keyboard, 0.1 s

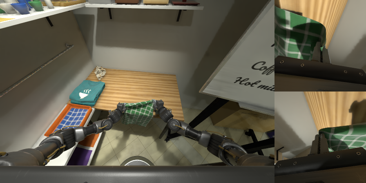R 154 683 482, -25 39 89, -6 91 -41, 3. L -119 743 484, 26 47 84, 7 -88 47, 3. Base. Head 0 49. Camera 838, 0 75 66, 100 0 0

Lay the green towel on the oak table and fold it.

R> d3 w11 z2 L> d3 r2 w11 x3
